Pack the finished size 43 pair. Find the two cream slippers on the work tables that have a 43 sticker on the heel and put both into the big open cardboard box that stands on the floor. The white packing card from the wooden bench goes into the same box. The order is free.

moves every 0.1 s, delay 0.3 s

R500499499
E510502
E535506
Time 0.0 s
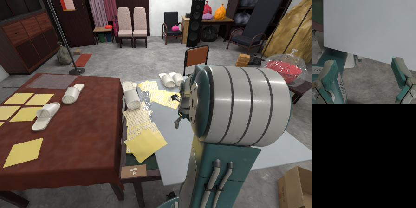C541 R532625358501600499585500552070 E469541

E565512
E587516
E588516
E566512
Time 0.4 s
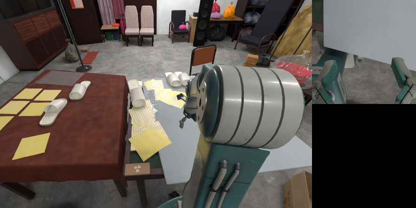C542 R541625356501600499589500546070 E473542

hold
hold
hold
hold
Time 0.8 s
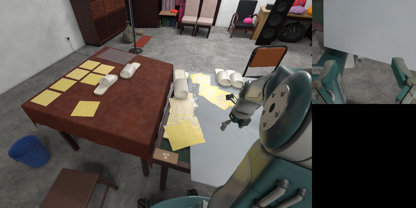C545 R582623335500600499599500514070 E492545

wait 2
R500498501501499500500
R499499509503493498500
R497501519506486496500
R494502530508478494500
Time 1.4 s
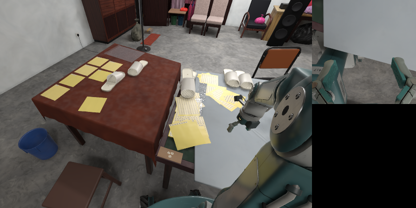C545 R586623332500600499599500510070 E494546

R493502537510473492500
R492502540511472491500
R492502541512472490500
R492503542512472489500
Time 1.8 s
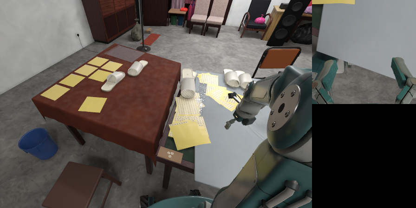C545 R584624340505600507595493529070 E494546

R492503542511472488500
R492502543511473487500
R492502544511473486500
R491502544511474485500
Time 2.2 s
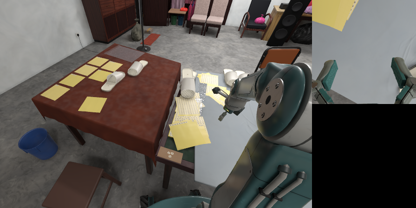C546 R581626358512596526573474563070 E494546

R491502544511474484500
R491502545511475483500
R491503545511476482500
R491502544511477481500
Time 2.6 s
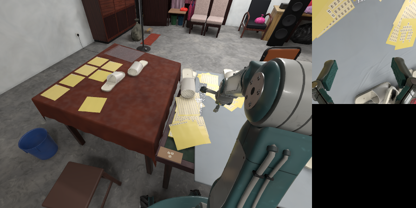C546 R577628377516588546536452580070 E494546

R492502542511479481500
R491502543511480480500
R491502545512481478500
R492502546513482477500
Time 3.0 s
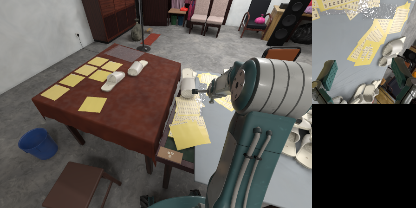C546 R574630397517575564492436577070 E494546

R491502546513483476500
R491502546514485475500
R491501545515486475500
R491502545515488474500
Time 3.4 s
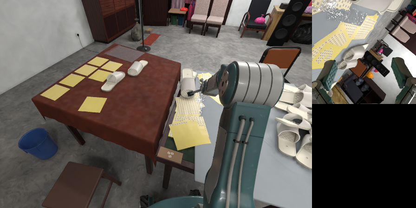C546 R570632417517558580452434558070 E494546

R491501544516490474500
R492501538515492477500
R494500529512495482500
R497500517508497489500
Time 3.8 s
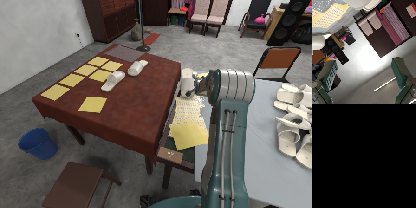C546 R566633437516534593420450532070 E494546

hold
hold
hold
hold
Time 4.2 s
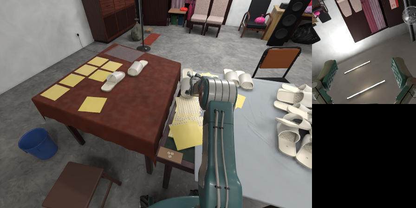C546 R563634450514514598407469518070 E494546

hold
R501497499
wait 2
R500498498
hold
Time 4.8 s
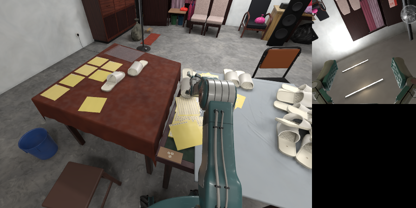C546 R563634450514513598406469517070 E494546

hold
R499502496501501506461
R497507492501502514500
R495512488501503520500
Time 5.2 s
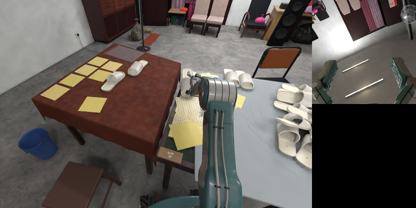C546 R563634450514513598406469517070 E494546

R495514485501503525500
R494515484501503527500
R495515485501504527500
R495518486501504526500
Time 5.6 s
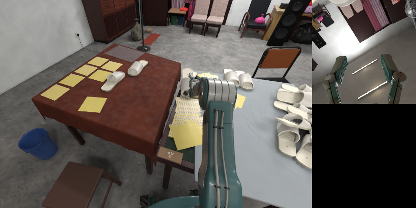C546 R562637447514515598414453519038 E494546

R495520487502504526500
R496522490504504527500
R498524494506503526500
R499527496508502525500
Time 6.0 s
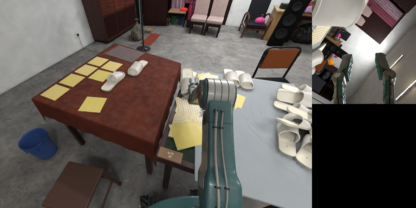C546 R560645441513518597441423523031 E494546

R500528498509502525500
R500524499508501521500
R500518499507501516500
R501509499504500509500
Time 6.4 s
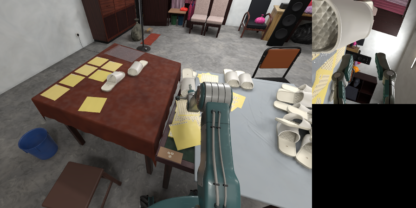C546 R559656438511515598476405517031 E494546

hold
hold
R500498499500500500500
R500498500
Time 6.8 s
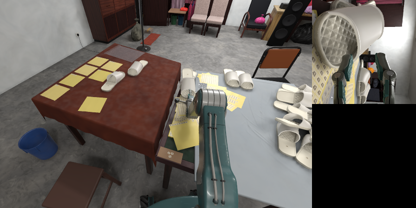C546 R559665438509508599500400508031 E494546

R500499505
R501499511
R501499516
R502499519
R502500520500501501500
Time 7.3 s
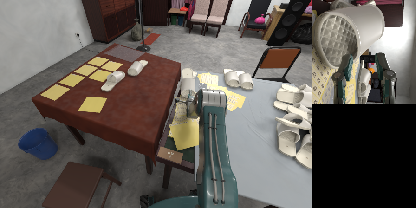C546 R559665438509508599500400508031 E494546

R502499520
R501499517
R501499512
R500498506
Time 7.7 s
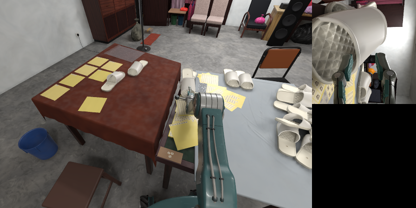C546 R560665447510508599501400508031 E494546

hold
hold
hold
R500498499500500500469
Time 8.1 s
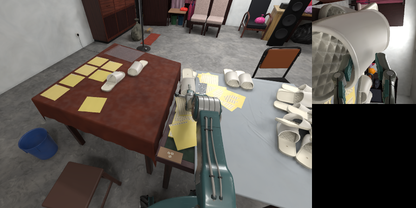C546 R560666453510508599501400508031 E494546

hold
hold
hold
hold
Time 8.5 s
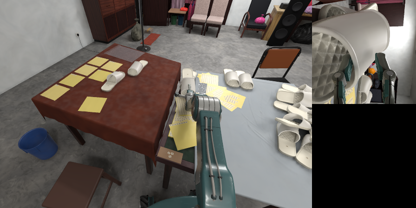C546 R560666453510509599501400509027 E494546

hold
R501500500
hold
hold
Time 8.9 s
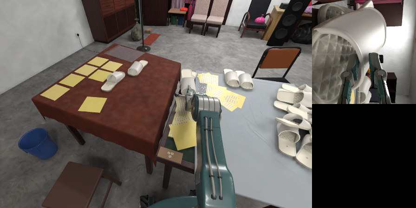C546 R560665453510507599501400507013 E494546

hold
R500489498
R500478497
R499466496
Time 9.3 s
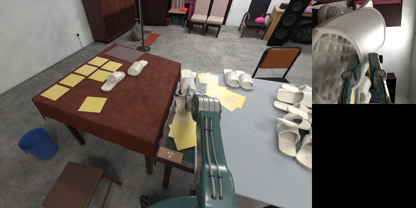C546 R560665453510506599501400506012 E494546

R499460493
R498454487
R497454481
R495454472498500500500
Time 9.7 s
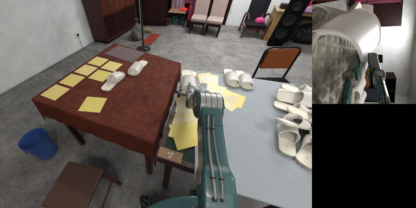C546 R560655451510507599501400507009 E494546

R493455465
R493454461
R492455461501500500500
R492455460503500500500
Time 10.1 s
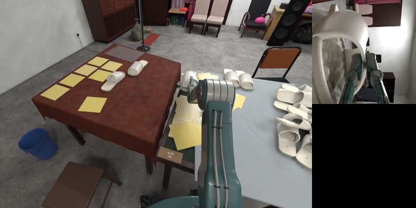C546 R558637442510509599501400509005 E494546

R492455460504500500500
R493455460505500500500
R493456461506500499500
R494462467505501499500
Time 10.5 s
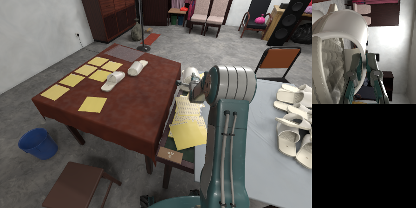C546 R554618425510508599501400508005 E494546

R495470474504501500500
R497482486503500500500
hold
hold
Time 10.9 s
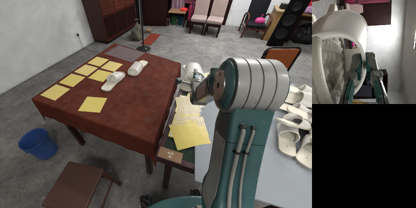C546 R551602410511502599500400502005 E494546

hold
hold
R501498499501500500500 B497497498
B492492494
B485486489
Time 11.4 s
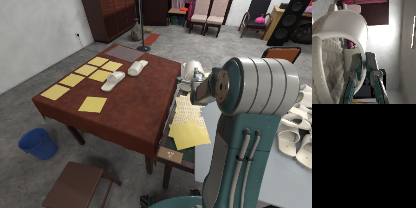C546 R551600408511501599500400501005 E494546

B479480485
B473475481
R502498499 B467470477
B462466473
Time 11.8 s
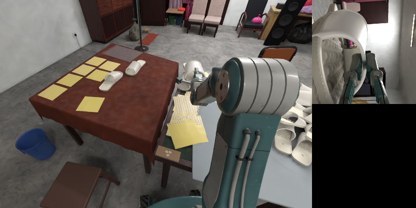C546 R551600408511500599500400500005 E494546

B458463470
B455460468
B452457466
B449455463
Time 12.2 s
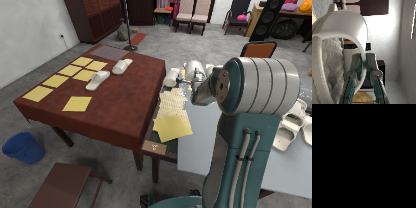C546 R552599408511500599500400500005 E494546

B447453462
B446453462
B446453462
B447453462
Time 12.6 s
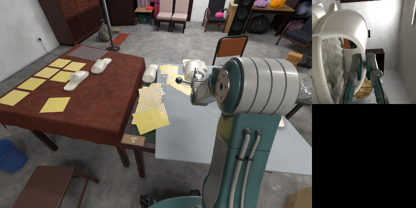C546 R551600408511500599500400500005 E494546

R500498499501500500500 B449454464
B451457465
B454460467
B458463470
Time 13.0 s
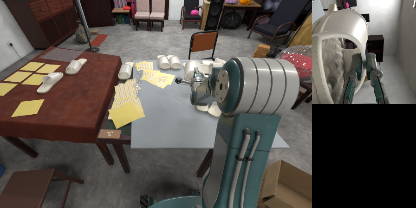C546 R551600408511500599500400500005 E494546

B463466473
B467470476
B473474480
B478480484
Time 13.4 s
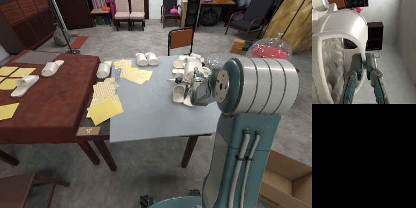C546 R551600408511500599500400500005 E494546

R499498499 B485486489
B491491493
B496495496
B498492493
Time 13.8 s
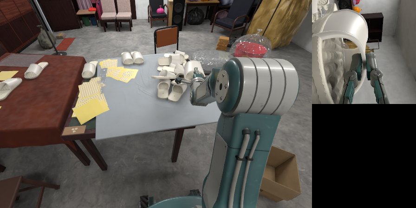C546 R550600408511500599500400500005 E494546

B498481484
B496467473
B494454463
B492445455
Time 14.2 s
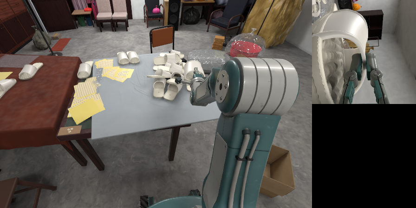C546 R550600408511500599500400500005 E494546

B491440449
B490438446
B490439445
B490441447
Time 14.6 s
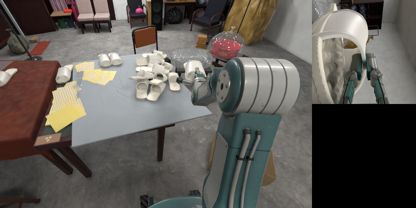C546 R553599408511500599500400500005 E494546

B491447452
B493454459
B495464468
B497476478
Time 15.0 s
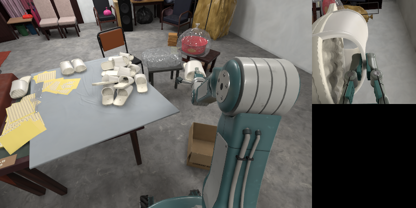C546 R551600408511500599500400500005 E494546

B498489489
B503494495
B511489492
B520477484
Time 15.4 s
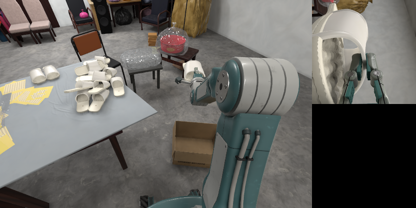C546 R550600408511500599500400500005 E494546

B528465477
B533457472
B537453469
B539452467
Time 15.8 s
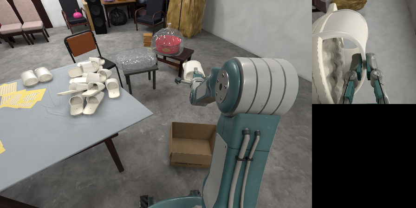C545 R551599408511500599500400500005 E494546

B539453466
B537456467
B532461471
B527468477
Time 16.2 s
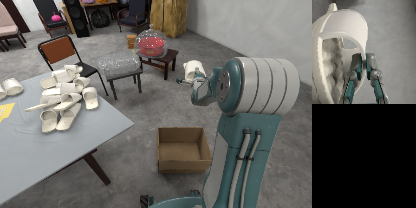C546 R552600408511500599500400500005 E494546

B519477483
B511487490
hold
hold
